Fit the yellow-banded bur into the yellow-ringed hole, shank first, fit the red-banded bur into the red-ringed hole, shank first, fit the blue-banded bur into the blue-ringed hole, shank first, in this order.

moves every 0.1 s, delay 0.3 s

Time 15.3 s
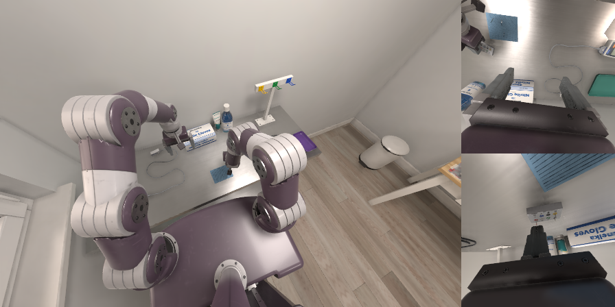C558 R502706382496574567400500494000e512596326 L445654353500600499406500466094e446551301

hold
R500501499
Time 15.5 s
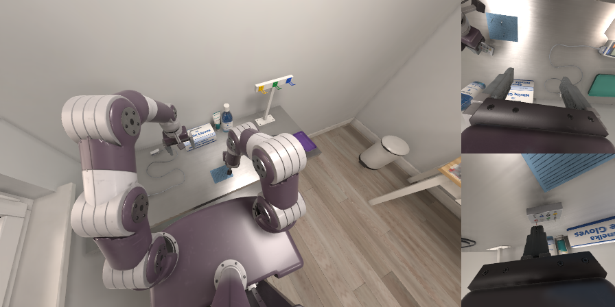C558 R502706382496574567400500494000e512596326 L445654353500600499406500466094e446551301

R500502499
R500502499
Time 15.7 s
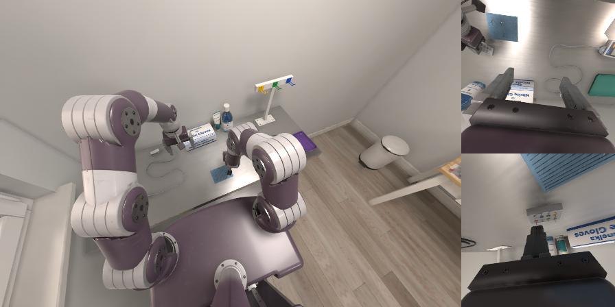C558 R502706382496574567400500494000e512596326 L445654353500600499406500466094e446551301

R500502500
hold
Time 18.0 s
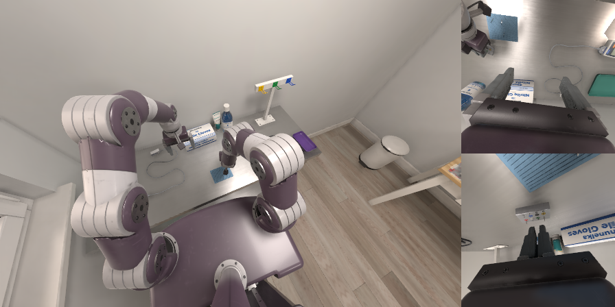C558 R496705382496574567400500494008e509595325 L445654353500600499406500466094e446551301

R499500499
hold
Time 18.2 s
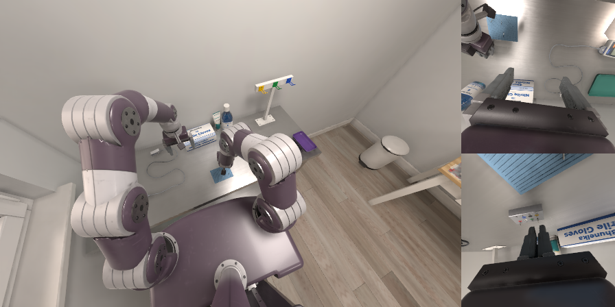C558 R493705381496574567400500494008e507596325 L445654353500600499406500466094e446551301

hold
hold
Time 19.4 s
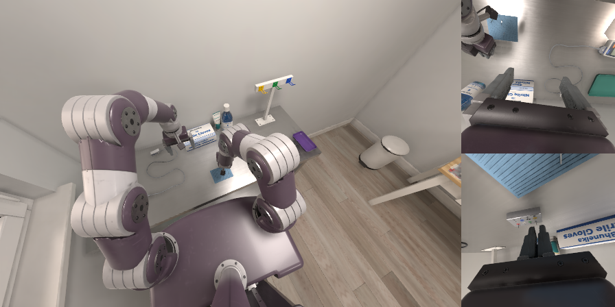C558 R493707382496574567400500494008e506597326 L445654353500600499406500466094e446551301

hold
hold
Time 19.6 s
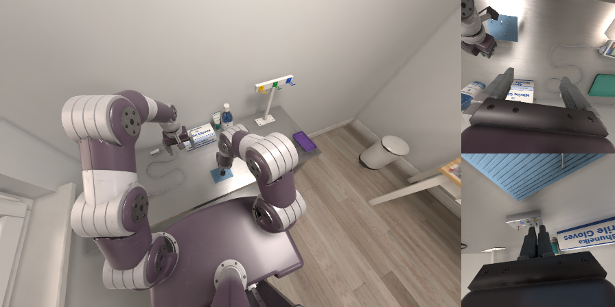C558 R493708382496574567400500494008e506598326 L445654353500600499406500466094e446551301

R500499499500500500497
hold
R501499499500500500497
hold
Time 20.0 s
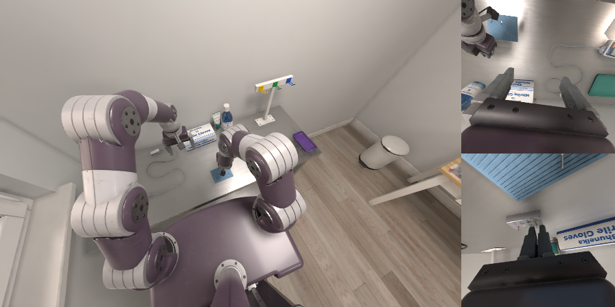C558 R493708382496574567400500494008e506598326 L445654353500600499406500466094e446551301

hold
R500499499
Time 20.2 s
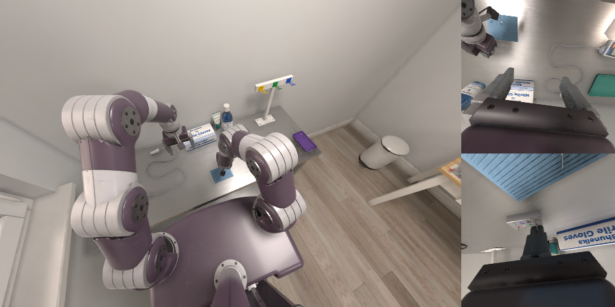C558 R493708382496574567400500494001e506598326 L445654353500600499406500466094e446551301

hold
hold
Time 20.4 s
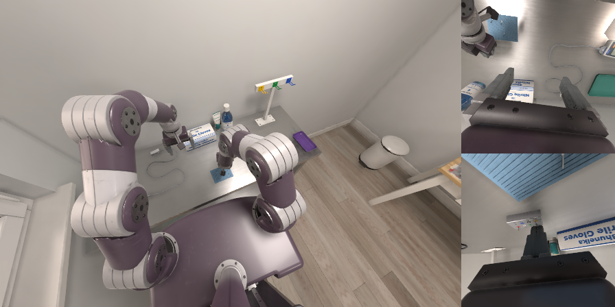C558 R493708382496574567400500494000e506598326 L445654353500600499406500466094e446551301

hold
R500496499e502499497 Le500500501
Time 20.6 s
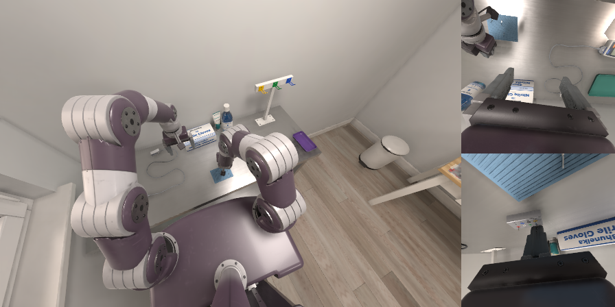C558 R493708382496574567400500494000e506598326 L445654353500600499406500466094e446551301

R500493499
R500490499
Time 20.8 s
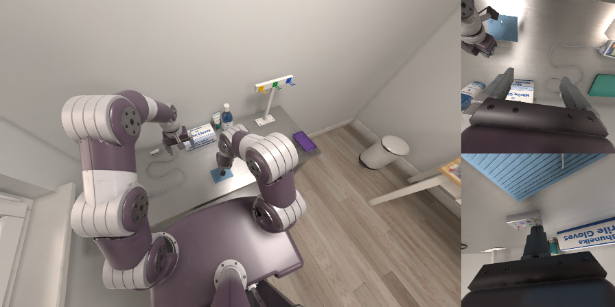C558 R493708382496574567400500494000e506598326 L445654353500600499406500466094e446551301

R501491498
R505493498
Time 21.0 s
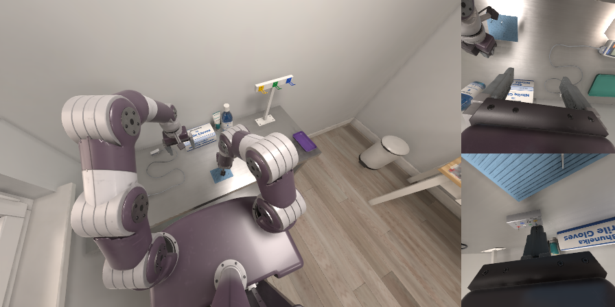C558 R493707381496574567400500494000e506598325 L445654353500600499406500466094e446551301

R510497496
R513499494
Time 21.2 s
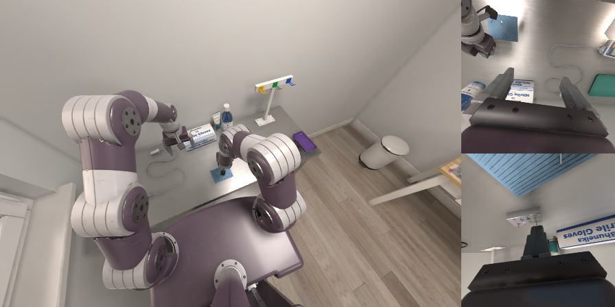C558 R493706381496574567400500494000e506597324 L445655353500600499406500466094e446551301

R513500493
R509500496
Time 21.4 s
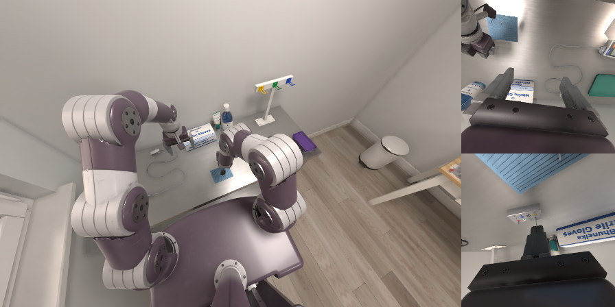C558 R493704381496574567400500494000e507595324 L445655353500600499406500466094e446551301

R506501497
hold
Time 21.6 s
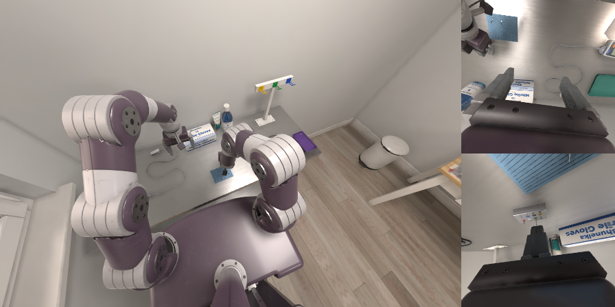C558 R496704380496574567400500494000e509595324 L445655353500600499406500466094e446551301

R501500499
hold
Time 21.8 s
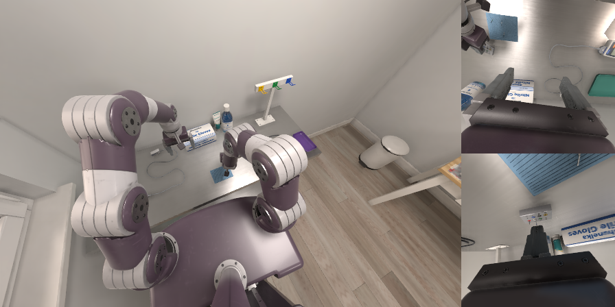C558 R498704379496574567400500494000e510595324 L445655353500600499406500466094e446551301

hold
hold
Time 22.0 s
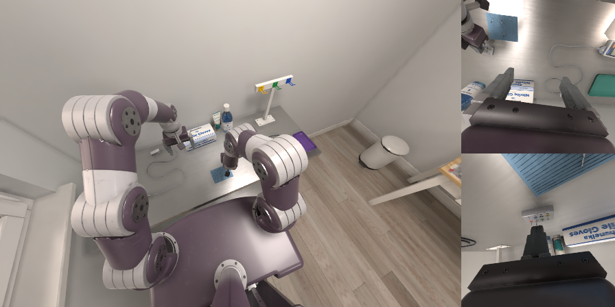C558 R499705379496574567400500494000e510595324 L445655353500600499406500466094e446551301

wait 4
R500500498
R500501498
hold
R500500499
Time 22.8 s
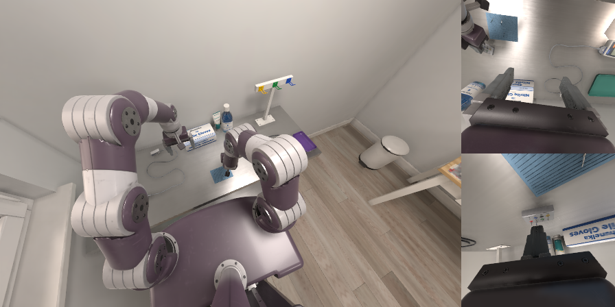C558 R499705379496574567400500494000e510595324 L445655353500600499406500466094e446551301

R500500499
R500501499
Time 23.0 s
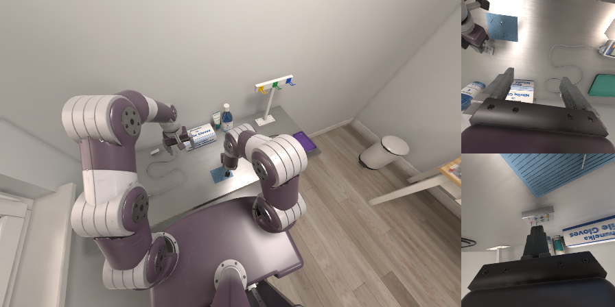C558 R499705379496574567400500494000e510595324 L445655353500600499406500466094e446551301

hold
R500500499
R500500499
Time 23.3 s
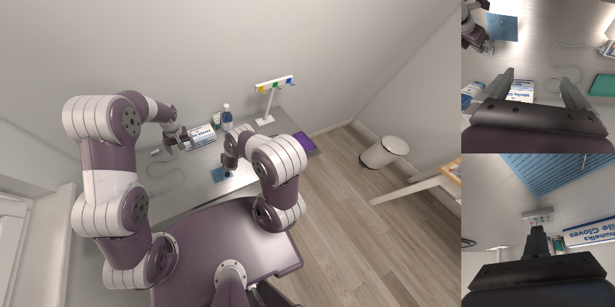C558 R499706379496574567400500494000e510596324 L445655353500600499406500466094e446551301

hold
hold
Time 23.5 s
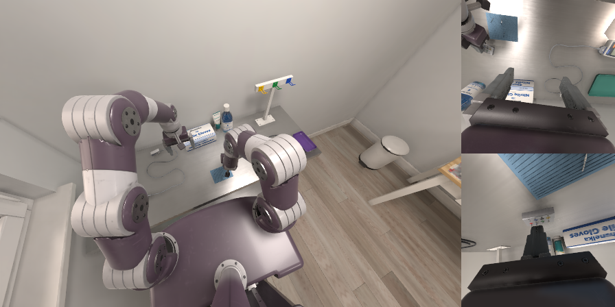C558 R499706379496574567400500494000e510596324 L445655353500600499406500466094e446551301

hold
R500501499
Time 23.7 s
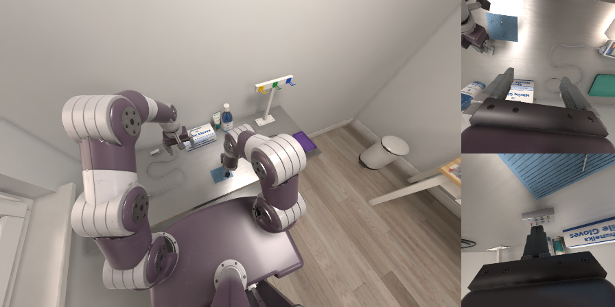C558 R499706379496574567400500494000e510596324 L445655353500600499406500466094e446551301

R500503499
R500503500
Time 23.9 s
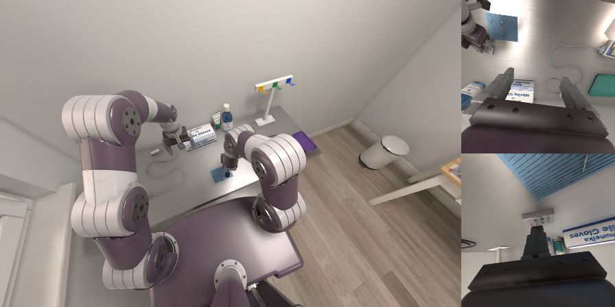C558 R499706379496574567400500494000e510596324 L445655353500600499406500466094e446551301

R500502499
R500501499
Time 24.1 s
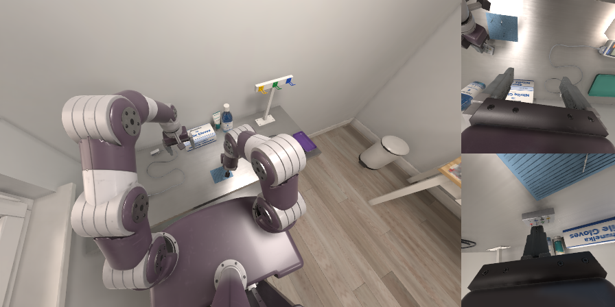C558 R499707379496574567400500494000e510597324 L445655353500600499406500466094e446551301

hold
R500500499
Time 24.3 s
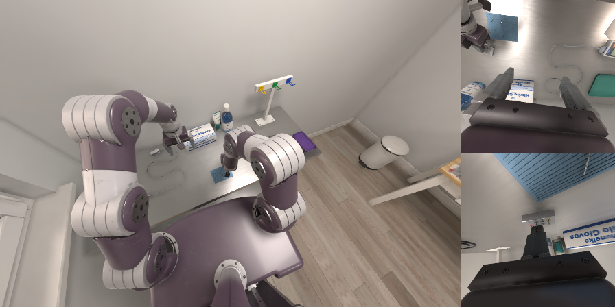C558 R499707379496574567400500494000e510597324 L445655353500600499406500466094e446551301

hold
hold
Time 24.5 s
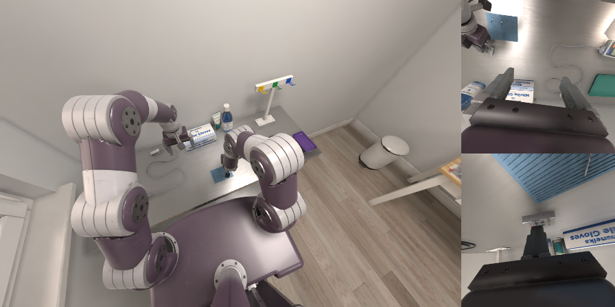C558 R499708379496574567400500494000e510598324 L445655353500600499406500466094e446551301

R500500499500500500510
R500500499500500500509
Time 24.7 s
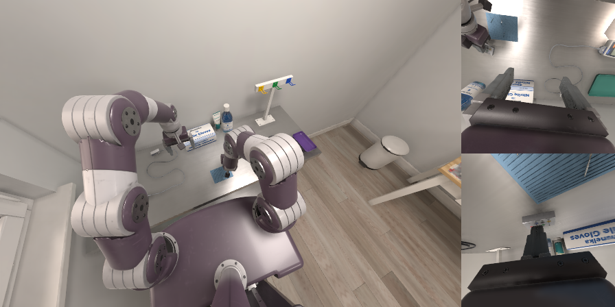C558 R499708379496574567400500494000e510598325 L445655353500600499406500466094e446551301

hold
hold
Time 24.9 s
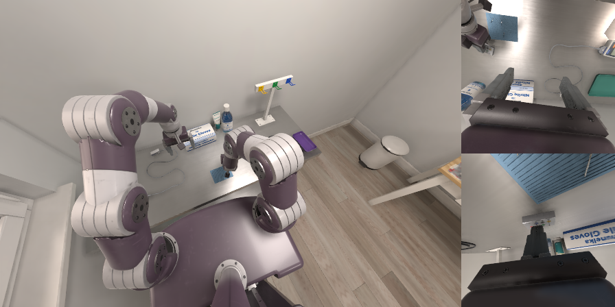C558 R499708379496574567400500494002e510598325 L445655353500600499406500466094e446551301

R501496499
R501493499
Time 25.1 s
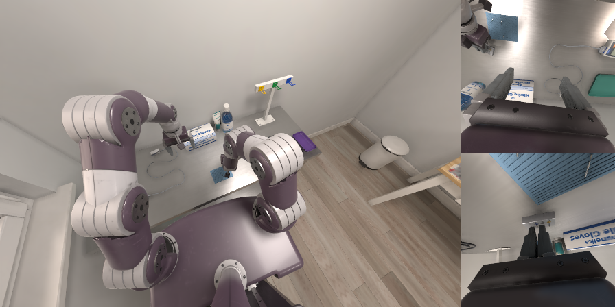C558 R499708379496574567400500494008e510598324 L445655353500600499406500466094e446551301

R500487499
R500482498
R500473495500500500517e500474498 Le500500501
